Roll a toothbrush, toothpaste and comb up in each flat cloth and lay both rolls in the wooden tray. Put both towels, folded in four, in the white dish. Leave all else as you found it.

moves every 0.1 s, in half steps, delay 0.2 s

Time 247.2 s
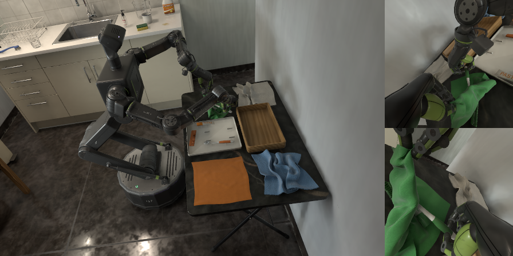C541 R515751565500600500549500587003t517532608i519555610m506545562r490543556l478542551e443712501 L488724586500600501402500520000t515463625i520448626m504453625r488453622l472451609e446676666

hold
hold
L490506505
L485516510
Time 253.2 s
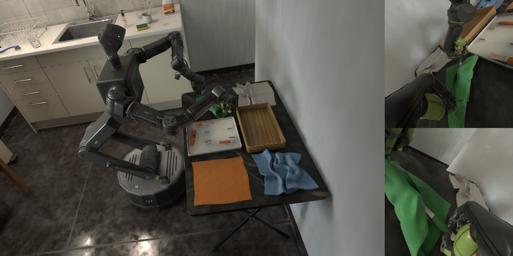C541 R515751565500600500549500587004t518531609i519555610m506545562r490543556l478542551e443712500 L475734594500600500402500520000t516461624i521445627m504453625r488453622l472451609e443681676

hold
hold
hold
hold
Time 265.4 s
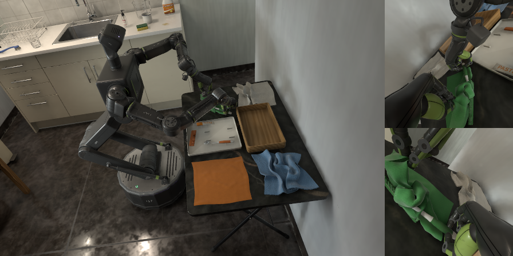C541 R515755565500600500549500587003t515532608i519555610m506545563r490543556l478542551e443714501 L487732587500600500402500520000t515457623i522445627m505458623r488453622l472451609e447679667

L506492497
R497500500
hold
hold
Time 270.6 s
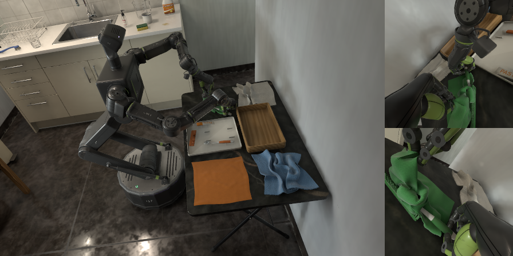C541 R514756565500600500549500587003t516531609i519554610m506545562r490543556l478542551e442715501 L489730586500600500402500520000t515457623i522445627m505458623r488453622l472451609e447679666

hold
hold
hold
hold
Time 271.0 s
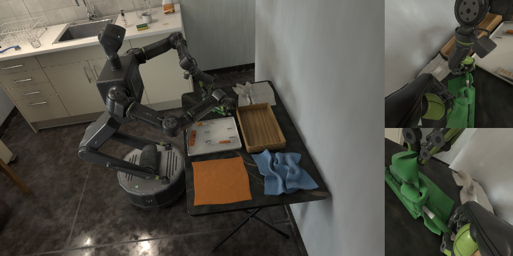C541 R514756565500600500549500587003t518531609i519554610m506545562r490543556l478542551e442715501 L489730586500600500402500520000t515457623i522445627m505458623r488453622l472451609e447679666

hold
hold
hold
hold
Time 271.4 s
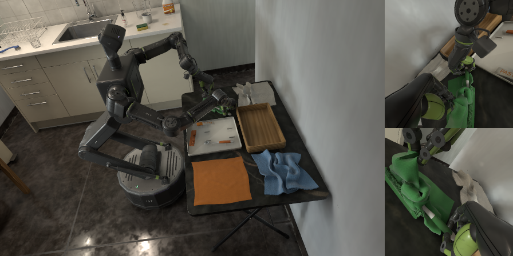C541 R514756565500600500549500587003t518531609i519554610m506545562r490543556l478542551e442715501 L489730586500600500402500520000t515457623i522445627m505458623r488453622l472451609e447679666

hold
hold
hold
Rt501514490
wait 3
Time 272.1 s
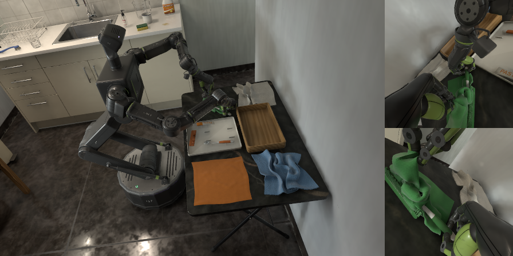C541 R514756565500600500549500587003t518531609i519554610m506545562r490543556l478542551e442715501 L489730586500600500402500520000t515457623i522445627m505458623r488453622l472451609e447679666

hold
hold
hold
hold
hold
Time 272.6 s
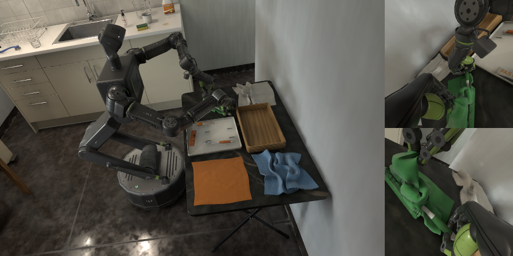C541 R514756565500600500549500587003t518531609i519554610m506545562r490543556l478542551e442715501 L489730586500600500402500520000t515457623i522445627m505458623r488453622l472451609e447679666

R499500501 L499488499t503479491i497522492
Rt501515489i504482488 L501478496t503478490i497522491m500502499
L503474494
L503476494
L500484497
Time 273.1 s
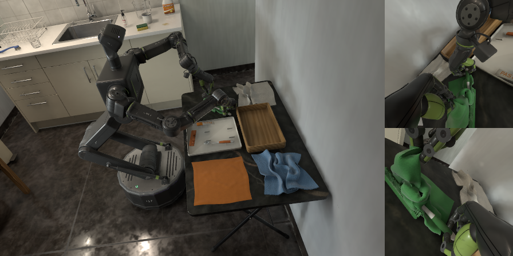C541 R515756565500600500549500587003t518531609i519554610m506545562r490543556l478542551e442715501 L489727585500600500402500520000t516456623i523445627m505458623r488453622l472451609e447678665

L500492500
hold
hold
R497502500
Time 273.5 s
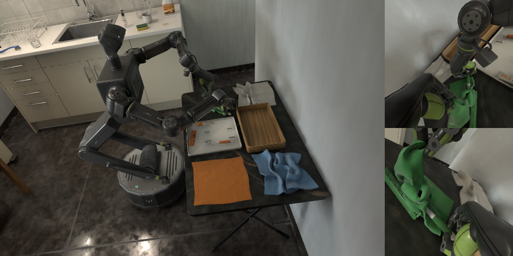C541 R515756566500600500549500587003t518531609i519554610m506545562r490543556l478542551e442715501 L490726584500600500402500520000t516456623i523445627m505458623r488453622l472451609e447677665

hold
hold
hold
L499490501
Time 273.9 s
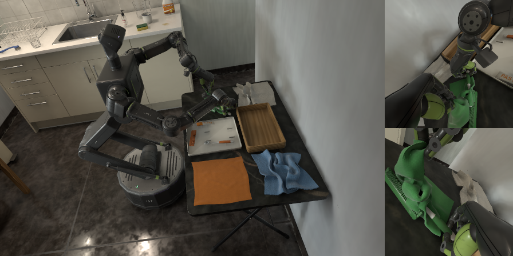C541 R514756566500600500549500587003t518531609i519554610m506545562r490543556l478542551e442715501 L490725584500600500402500520000t516456623i523445627m505458623r488453622l472451609e447677665

L499482501
L499478501
L497480500
hold
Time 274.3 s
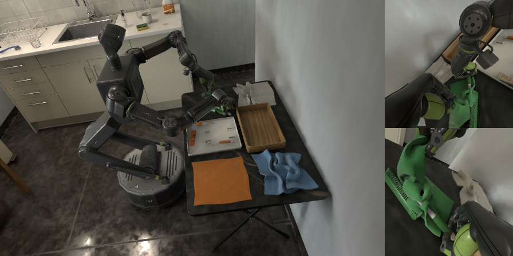C541 R515756566500600500549500587003t518531609i519554609m506545562r490543556l478542551e442715501 L490723584500600500402500520000t516456623i523445627m505458623r488453622l472451609e447676665

hold
L500496500
hold
Rt499515490
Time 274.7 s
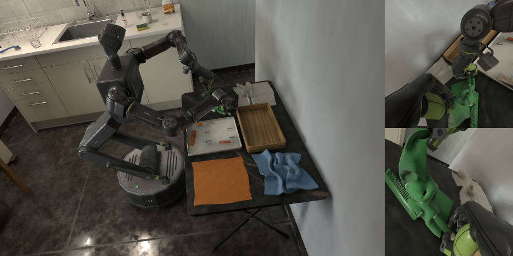C541 R515756566500600500549499587003t518531609i519554609m506545562r490543556l478542551e442715501 L490722584500600500402500520000t516456623i523445627m505458623r488453622l472451609e447675665

hold
hold
hold
L499492501
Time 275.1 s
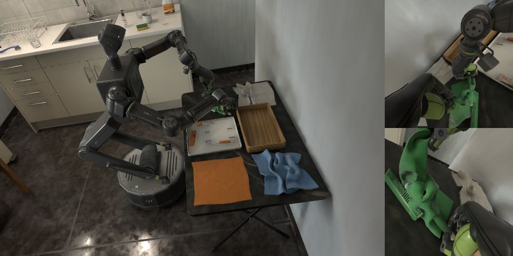C541 R514756566500600500550499587003t518531609i519554609m506545562r490543556l478542551e442715501 L490722584500600500402500520000t516456623i523445627m505458623r488453622l472451609e447675664

L499486501
L499482501
L499482501
hold
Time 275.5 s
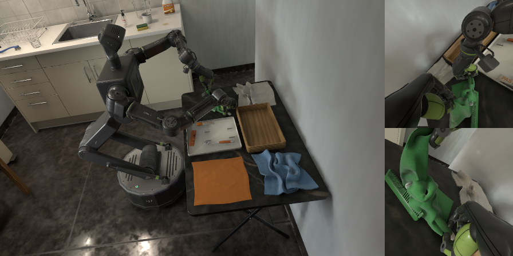C541 R515755566500600501550499587003t518531609i519554609m506545562r490543556l478542551e442715501 L490720584500600500402500520000t516456623i523445627m505458623r488453622l472451609e447674665

hold
hold
hold
hold
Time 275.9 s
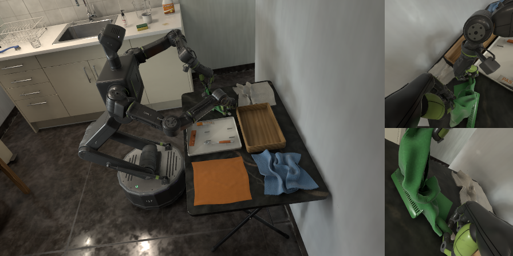C541 R515756566500600500550500587003t518531609i519554609m506545562r490543556l478542551e442715501 L490719584500600500402500520000t516456623i524445627m505458623r488453622l472451609e447674665

hold
L497490500
L497484500
L500482500
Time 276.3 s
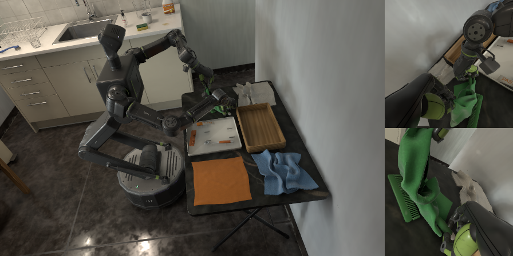C541 R515756566500600500550500587003t518531609i519554609m506545562r490543556l478542551e442715501 L490718584500600500402500520000t516456623i524445627m505458623r488453622l472451609e447674664

L500484500
L499488501
hold
hold
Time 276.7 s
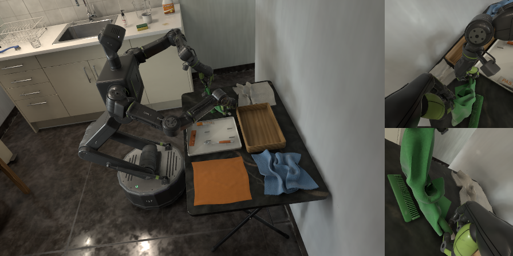C541 R515756566500600500550500587003t518532608i519554609m506545562r490543556l478542551e443715501 L490716584500600500402500521000t516456623i524445627m505458623r488453622l472451609e446672664

hold
hold
hold
hold
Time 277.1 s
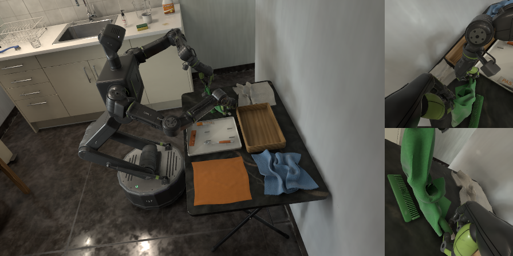C541 R515756566500600500550500587003t518532608i519554609m506545562r490543556l478542551e443715501 L490716584500600500402500520000t516456623i524445627m505458623r488453622l472451609e446672664

hold
hold
Rt499515490i504483490
hold
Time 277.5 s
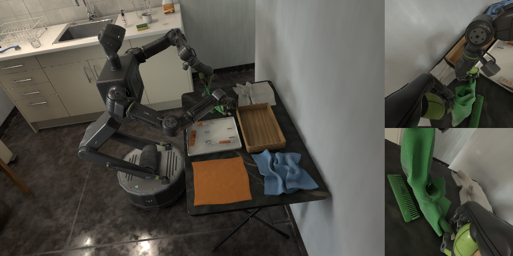C541 R515756566500600500550500587003t518532608i519554609m506545562r490543556l478542551e443715501 L490716584500600500402500520000t516456623i524445627m505458623r488453622l472451609e446672664

hold
hold
hold
hold
hold
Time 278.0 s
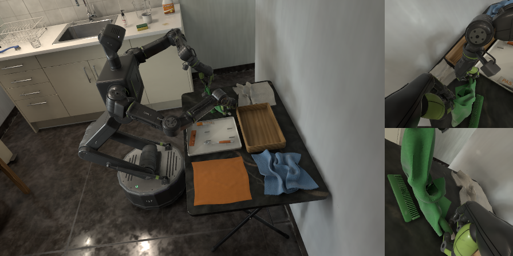C541 R515756566500600500550500587003t518532608i519554609m506545562r490543556l478542551e443715501 L490716584500600500402500520000t516456623i524445627m505458623r488453622l472451609e446672664

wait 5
R497502500 L497506500
R497500500t498513491 L497514500t502480491i496521491m500501499e500500500
R499498501t498512491i503484491 L499518501t502482492i496520492
R497494500i503485491 L497516503t502483493
Rt499511492e503490497 L497512503t503485494m500501500
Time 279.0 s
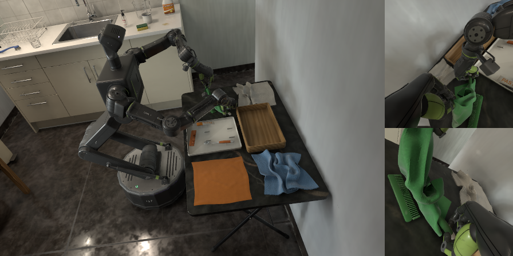C541 R514756566500600500550500587003t517532608i519554609m506545562r490543556l478542551e443715501 L490718584500600500402500520000t515456623i522444627m504458623r488453622l472451609e446673664

Ri502486492 Li500520493
R500496500t500510493 L497498500t503485494
Ri502486492
Lt502485494m500499500
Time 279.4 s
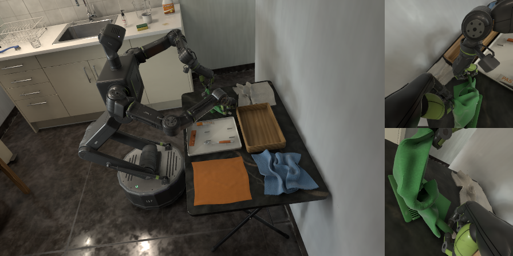C541 R514755566500600500549500587002t515532608i520554610m506545562r490543556l478542551e443713500 L490720584500600500402500520000t514457623i518443627m504458623r488453622l472451609e447674665

hold
hold
hold
R497498500500500500500t500507496i501490495
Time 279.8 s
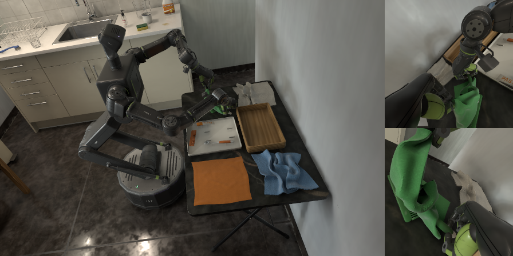C541 R515755565500600500550500587002t515532608i519554610m506545562r490543556l478542551e443713500 L490720584500600500402500520000t515457624i517443627m504458623r488453622l472451609e447674665

Rt500502499i500497499
Rt500499500i500501500
Rt500496500i500503500
Rt500494500i500506499m500500501r500500501
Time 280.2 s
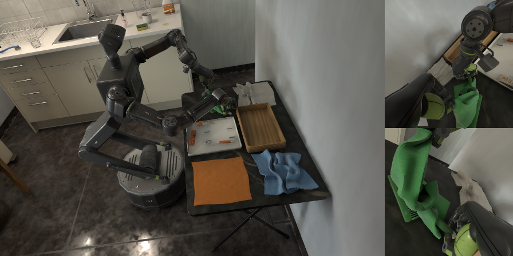C541 R514755565500600500550500587003t515532608i518555611m506545562r490543556l478542551e443713500 L490720584500600500402500520000t515457624i517443627m504458623r488453622l472451609e447674665

Rt500486499i499518497m500499505r500499502l500500503
Rt501491499i499514498m500499506r500498506l500498505
Rt502497499i499509499m500500506r500499504l501497504
Rt502503499i499501500m500500506r500497504l501498504
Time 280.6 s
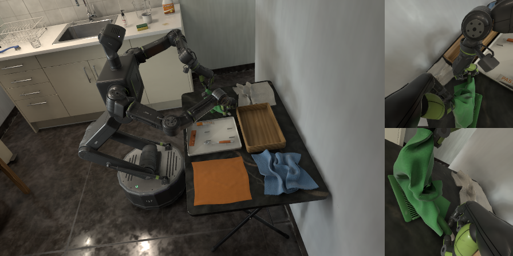C541 R514755565500600500550500587018t515522608i518567609m506545565r490542557l478542553e443713500 L490720584500600500402500520000t515457624i517443627m504458623r488453622l472451609e447674665

Rm500500505r500498503l500500502
Rm500499504r500498503l500500502
Rm500499503r500500502l500500502
hold
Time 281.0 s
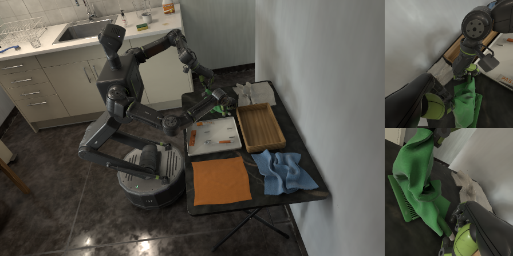C541 R514755565500600500550500587020t517523607i517571608m506544572r490539563l479540557e443713500 L490720584500600500402500520000t515457624i517443627m504458623r488453622l472451609e447674665

Rr500501501
Rr500501501l500500501
Rr500501501
Rr500501501
